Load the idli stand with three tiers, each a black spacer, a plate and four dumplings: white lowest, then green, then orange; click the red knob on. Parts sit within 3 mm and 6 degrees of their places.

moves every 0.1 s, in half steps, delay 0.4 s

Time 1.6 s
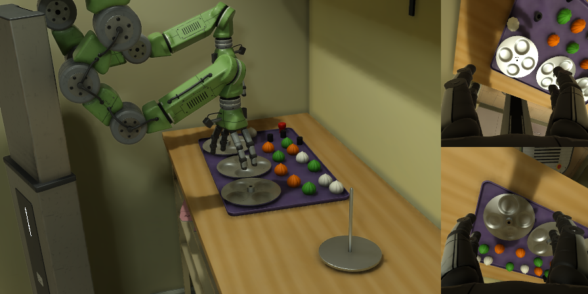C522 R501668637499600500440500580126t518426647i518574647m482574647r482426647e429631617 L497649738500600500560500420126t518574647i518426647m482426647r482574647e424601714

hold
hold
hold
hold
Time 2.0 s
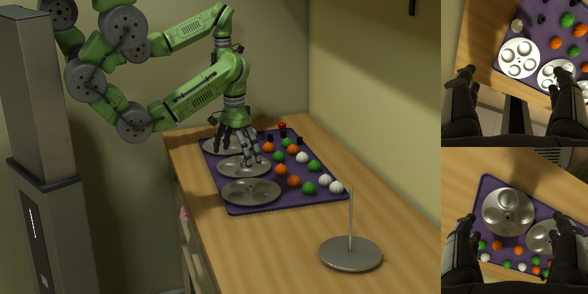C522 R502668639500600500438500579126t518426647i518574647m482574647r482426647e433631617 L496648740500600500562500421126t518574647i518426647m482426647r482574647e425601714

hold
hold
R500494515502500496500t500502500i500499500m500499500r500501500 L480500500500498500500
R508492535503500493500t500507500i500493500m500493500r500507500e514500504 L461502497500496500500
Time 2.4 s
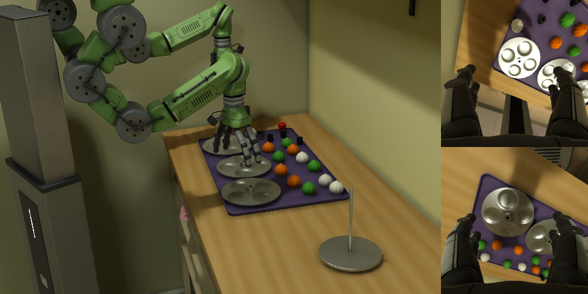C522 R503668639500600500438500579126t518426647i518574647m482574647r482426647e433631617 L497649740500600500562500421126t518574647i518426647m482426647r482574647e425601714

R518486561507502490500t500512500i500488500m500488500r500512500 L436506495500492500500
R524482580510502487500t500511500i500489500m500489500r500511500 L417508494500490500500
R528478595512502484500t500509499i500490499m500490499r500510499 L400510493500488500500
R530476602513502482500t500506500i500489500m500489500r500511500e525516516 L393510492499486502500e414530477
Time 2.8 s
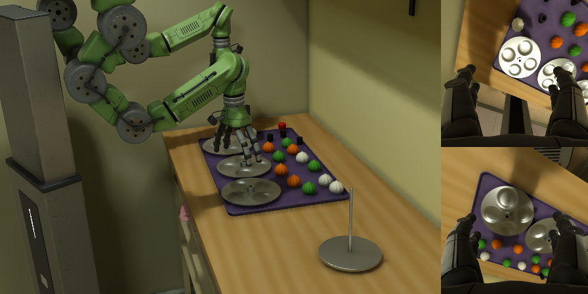C522 R503667641501600501438500579126t518427647i518573647m482573647r482427647e434631617 L495649740500600500562500422126t518574647i518426647m482426647r482574647e425602714

R532476606514502480500t500505500i500489500m500489500r500511500e531496528 L389510492499486502500e416540476
R531476607516502481500t500505500i500488500m500488500r500512500e517496517 L389512492499486502500e417538474
R532476607516502481500t500506500i500489500m500489500r500511500e513496515 L391512493499486502500e416532472
R532476606516502481500t500508500i500489500m500489500r500511500e512496517 L392512491498486504500e418524468
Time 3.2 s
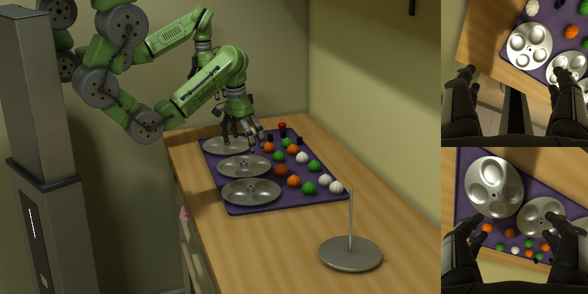C522 R509664658511599507439501580101t518441647i518558647m482558647r482441647e440633620 L478650738501600500568500427126t518574647i518426647m482426647r482574647e410607710

R535476605513502482500t500508500i500488500m500488500r500512500e515494520 L392512491498486504500e419522465
R534476606513502482500t500509500i500488500m500488500r500512500e518492524 L392512491499486502500e421516461
R534474606515502483500t500509500i500488500m500488500r500512500 L396512491501488503500e425510458
R534476606515502483500t500509500i500488500m500488500r500512500 L405510491501488503500
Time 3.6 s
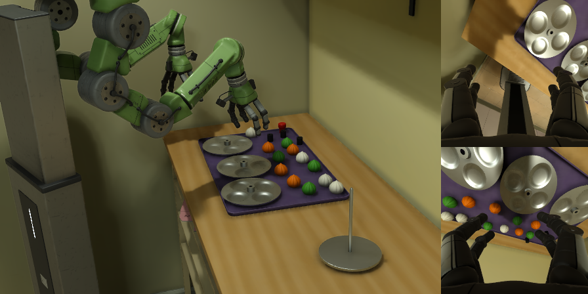C522 R516660680524596516441502581081t518448647i518545647m482545647r482455647e445632626 L455653737501600500575499434126t518574647i518426647m482426647r482574647e392615704

R534476606516500481500t500511500i500495500m500495500r500505500 L428508493
R533478604516500481500t500512500i500495500m500495500r500505500 L453506496498494504500
R533478604516502481500t500512500 L475504497
R533480604516502481500t500504499i500489498m500489498r500511498 L489502499499498502500
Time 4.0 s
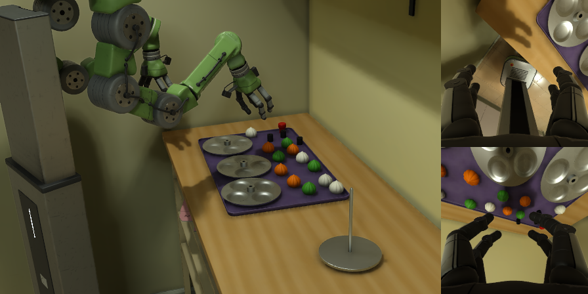C522 R524655702536590524442501582056t518459647i518531647m482531647r482469647e451629635 L434655735501600501581499441126t518574647i518426647m482426647r482574647e375619696

R533480599516502481500t500502500i500499500m500499500r500501500 L496500498
R529482589513500482500t500502500
R520484567511500485500
R513488544509500491500r500498500
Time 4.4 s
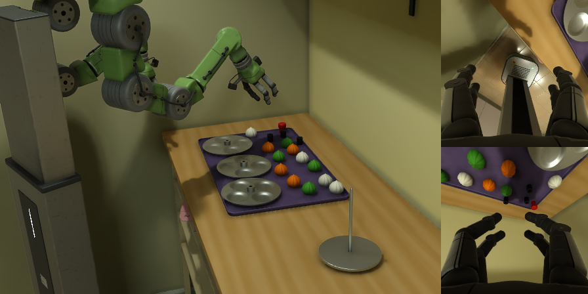C522 R531651724547583531443501582036t518473647i518525647m482525647r482475647e457628646 L426656735500600500583500444126t518574647i518426647m482426647r482574647e368619691

R507494519504500495500
R503496504
hold
hold
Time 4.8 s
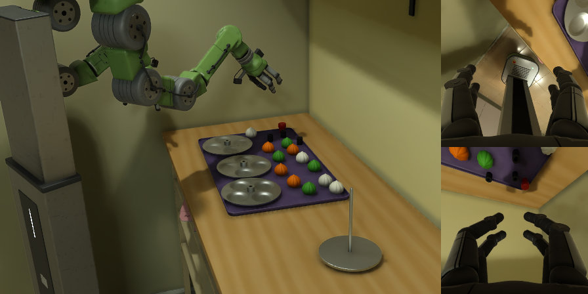C522 R536647742555575537444500583033t518475647i518524647m482524647r482476647e461625656 L426656735500600500583500444126t518574647i518426647m482426647r482574647e368619691

hold
hold
R499498497
R498498495
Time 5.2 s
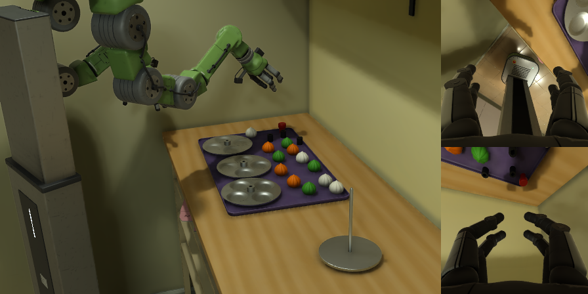C522 R537647743556573538444500583033t518475647i518524647m482524647r482476647e461624658 L426656735500600500583500444126t518574647i518426647m482426647r482574647e368619691

hold
hold
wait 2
R498506499e502506501 L499506497e500508500
R498518499e502520501 L499518497e500520500
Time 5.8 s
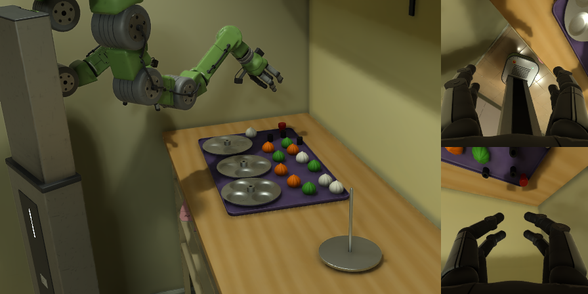C522 R537647743556573538444500583033t518475647i518524647m482524647r482475647e461624658 L426656735500600500583500444126t518574647i518426647m482426647r482574647e368619691

R499534497e502536501 L499534497e500534500
R499544497e500544500 L498546499e500546500
R501554498e500548500 L498556499e500556500
R498554499e500548500 L499554497e500554500
R499550497e500548500 L499550497e500550500
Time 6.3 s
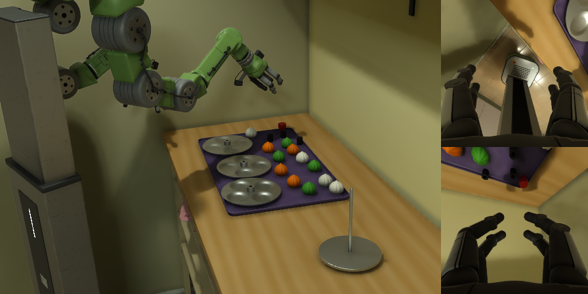C522 R537650743556573538444500583033t518475647i518524647m482524647r482475647e461626658 L426659735500600500583500444126t518574647i518426647m482426647r482574647e368621691

R499544497e500548500 L499544497e502546501
R499544497e502548501 L499544497e502548501
R498544499e502548501 L499544497e502548501
R498546499e500548500 L498548499e500548500
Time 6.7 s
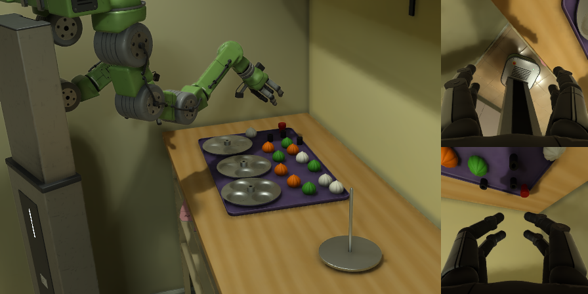C522 R537661743556573538444500583033t518475647i518524647m482524647r482475647e461636657 L426670735500600500583500444126t518574647i518426647m482426647r482574647e368631691

R499544497e500546500 L498546499e500546500
R499544497e500546500 L499546497e500546500
R499538497e502544501 L499538497e502542501
R498526499e503536504 L499526497e502532501
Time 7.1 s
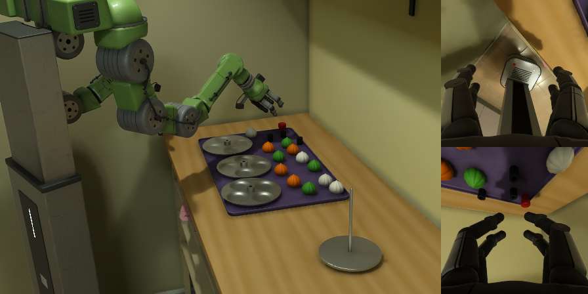C522 R537670743556573538444500583033t518475647i518524647m482524647r482475647e461646658 L426679735500600500583500444126t518574647i518426647m482426647r482574647e368641691

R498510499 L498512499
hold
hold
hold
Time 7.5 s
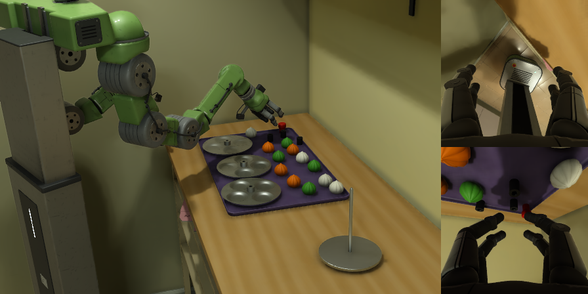C522 R537679743556573538444500583033t518475647i518524647m482524647r482475647e461655657 L425688735500600500583500444126t518574647i518426647m482426647r482574647e368650691

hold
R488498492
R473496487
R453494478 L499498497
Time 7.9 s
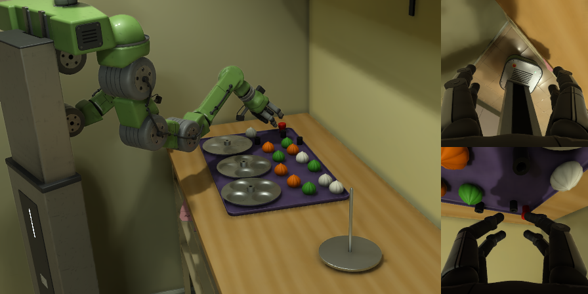C522 R537680743556573538444500583033t518475647i518524647m482524647r482475647e461658658 L425689735500600500583500444126t518574647i518426647m482426647r482574647e368652691

R441494475
R448500478
R467508485
R484508492
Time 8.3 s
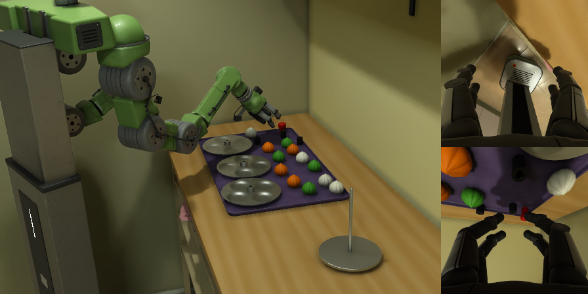C522 R534680742556573538444500583033t518475647i518524647m482524647r482475647e460659657 L426689735500600500583500444126t518574647i518426647m482426647r482574647e368652691

hold
hold
hold
R499514497501500498500
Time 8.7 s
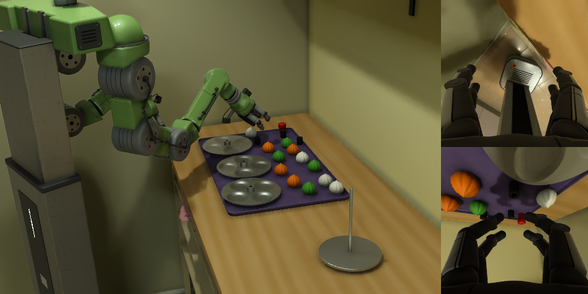C522 R525680738556573538444500583033t518475647i518524647m482524647r482475647e454662652 L425689735500600500583500444126t518574647i518426647m482426647r482574647e368652691

R501530498
R499548497
R501550498
R499544497
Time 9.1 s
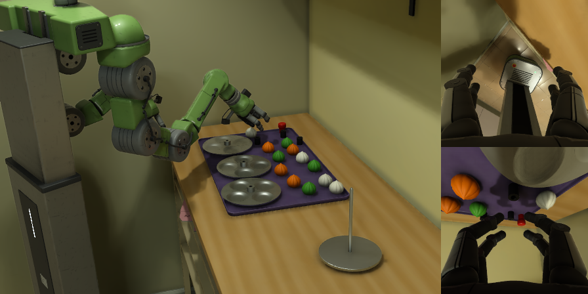C522 R524681738556573538444500583033t518475647i518524647m482524647r482475647e453662651 L426689735500600500583500444126t518574647i518426647m482426647r482574647e368652691

R499528497
R498514499
hold
hold
